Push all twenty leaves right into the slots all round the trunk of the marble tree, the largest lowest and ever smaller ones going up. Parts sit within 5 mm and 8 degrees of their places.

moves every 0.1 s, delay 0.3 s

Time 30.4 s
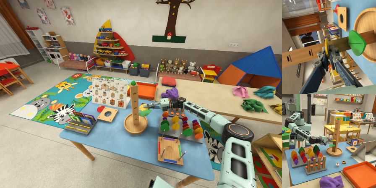C540 R512647380402520501520598507010e608605300

R510498500
R520496499
R529494499
R533493499
R535497496503498496500
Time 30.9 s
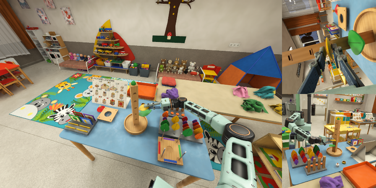C540 R517646380402520501520598507020e609604299

R535502492507496492500
R535505489509494490500
R535507486510492488500e507486493
R535507486511492488500
R535507486511492488494
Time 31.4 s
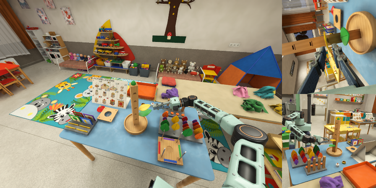C540 R534645378404528499527595514020e613600296

R535507485511491487500
R535506486511491487500
R536505485510491488500
R537505484510491488500
R536504484510491488500e508485486
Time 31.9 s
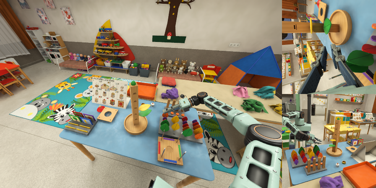C540 R553649370413549493543581539014e618591291

R537504483510491488500e509487484
R538503483510490489500
R538502482510490489500
R537503481510490489500
R538503481510489489500
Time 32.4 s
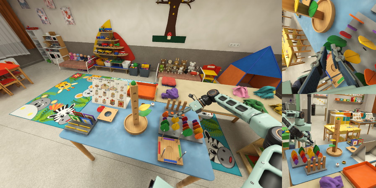C540 R576651360429570492551559563014e624581281

R538504481510489489500
R537505480510489489500e508490476
R536507480510489489500e508492474
R534510480510489489500e507492476
R533512481509489490500e506493475
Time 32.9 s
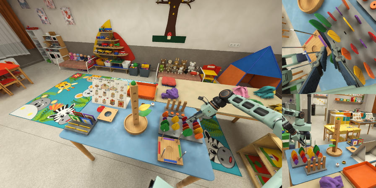C540 R597653350446584495545534582014e628573269

R532514481509488490500e506497475
R531515484510489490500e506499476
R528515488509490491500e505501478
R523512492507492493500
R516509495505494495500
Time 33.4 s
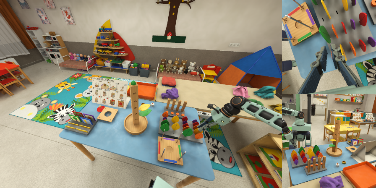C540 R615660340463593502530510595014e632570254

R509504498503497497500
hold
hold
hold
R496508498
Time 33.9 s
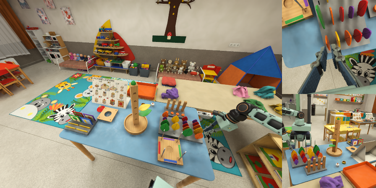C540 R622664338470595507521500598014e633571249

R492518498499500499500
R491526499
R491530502
R492526502
R494519501e502512502
R497509500
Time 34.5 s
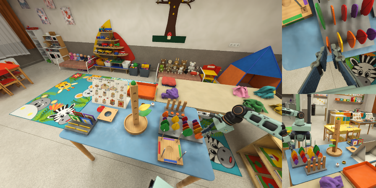C540 R619672337471595506521500598014e634575252

hold
hold
R500500500500501500486
hold
hold
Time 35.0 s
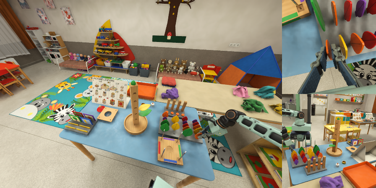C540 R617679338471595506521500598014e634578252

hold
hold
hold
R501498500
R500491500
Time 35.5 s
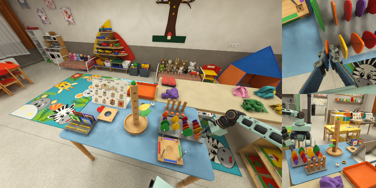C540 R617679337471595506522500598003e634578252

R499482501
R497473503499501501500
R494467506497503503500
R488461514495506506500
R481458521493509509500e493492521
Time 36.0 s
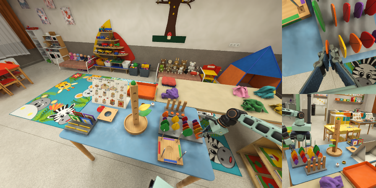C540 R617674338471595506522500597003e633573252

R475458525491511510500e492496526
R471462525491511511500
R467468524490511512500
R464475522490511512500
R461482520490511512500
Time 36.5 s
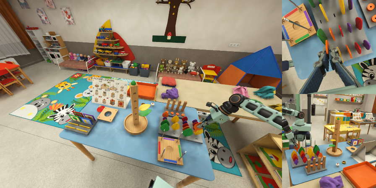C540 R607652347459591501536516592003e629568263

R460487517489511513500
R460489516489511513500
R460490516489510512500e493513520
R460491515489509512500e493514518
R461492515489509512500e493514517
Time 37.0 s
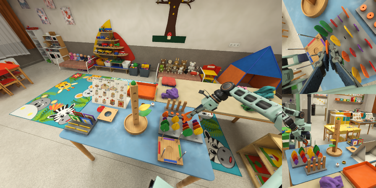C540 R587641358439579494547543577003e623571277

R461492515489510512500
R461491515489510512500
R461491516489509512500
R462491517489509512500
R462492517489509513500
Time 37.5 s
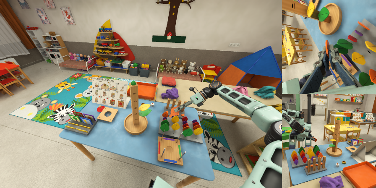C540 R567637365424564491548565559003e620576285

R463491516489509513500e494517511
R463491517488509512500e493517511
R463491517488509512500e493515510
R464492517489509512500e494515508
R466492517489508511500e492513509
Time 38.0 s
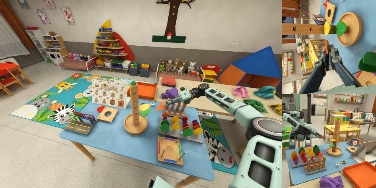C540 R544631375409541493537587531003e614585295

R473493514491507509500e494512508
R481495510494505506500
R491497505497503504500
hold
hold
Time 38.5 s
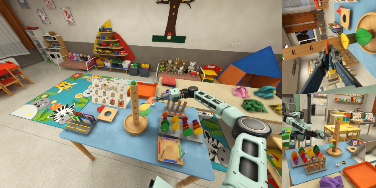C540 R526627384403523500523597508003e610592299

hold
hold
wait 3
R494501497
R488502495
R484503495
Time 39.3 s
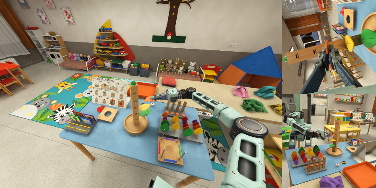C540 R525627384402521501521598506003e610592299

R483504495
R485503496
R489502496
R492502497
R492502497
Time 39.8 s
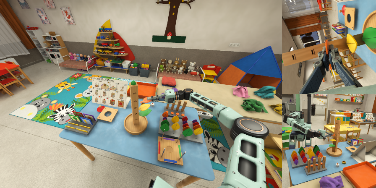C540 R518628382402521501521598506003e610592299

R492502498
R492502497
R493502498
R494502498
hold
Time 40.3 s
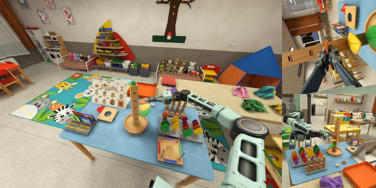C540 R513629380402521502521598506003e610593299

R499501499
hold
hold
R500501499500499499514
hold
hold
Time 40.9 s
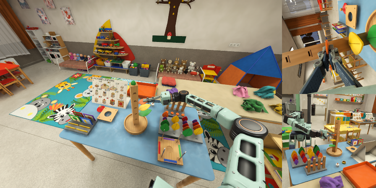C540 R511629380402520502521598506003e610593299

hold
hold
hold
R505498500
R516496500
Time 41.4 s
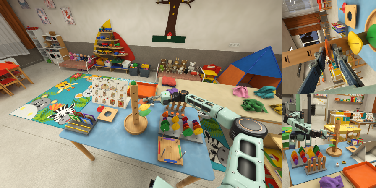C540 R511630380402521501521597507020e610592300

R526494500
R532494499501499499500
R530497497504497496500
R522504497508496492500
R515510496511494490500
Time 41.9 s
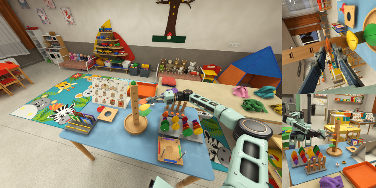C540 R521628379402522501522597507020e612591297

R512515496512493488500
R512517497512492487500e497492502
R511517497512492487500
R511518498512492487494
R511518497512492487500
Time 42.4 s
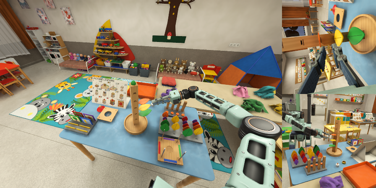C540 R530632378407538497536590526020e613586296

R511517497512491488500
R512517497512491488500
R513517497512491487500
R514516497511491487500
R514516497511490488500
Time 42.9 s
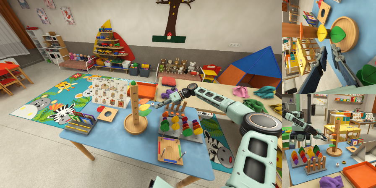C540 R537643376421561494548568555014e611580297

R514516497511490488500
R516515496511490488500
R516514495511489488500
R517514495510489488500
R517514496510489488500e502491494
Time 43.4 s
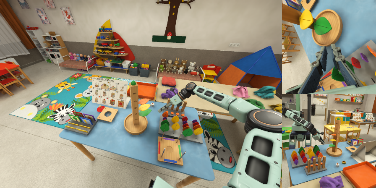C540 R545652374437578496548543576014e611574295

R518514495510489488500e503491493
R518513494510488488500e502489493
R518513494510488488500
R518512493509488489500
R516510493507490491500
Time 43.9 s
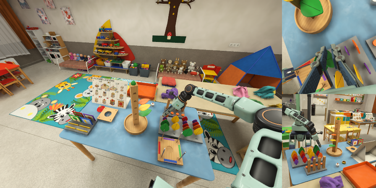C540 R554659372456590501536517592014e612568292

R512507495506492493500
R508505497504495495500
hold
hold
hold
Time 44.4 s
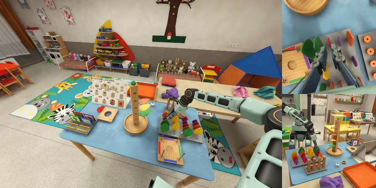C540 R562664369469595506522501598014e613564289

R497510501
R495521503499500499500
R492530504
R490533503e497520513
R491529502
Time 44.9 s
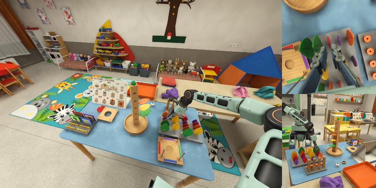C540 R561669369471595506521500598014e612565291

R494520501
R497510501
hold
hold
R500500500500501500486
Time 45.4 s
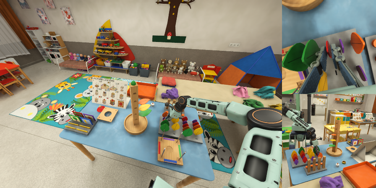C540 R557681370471596505521501598014e611573295

hold
hold
hold
hold
hold
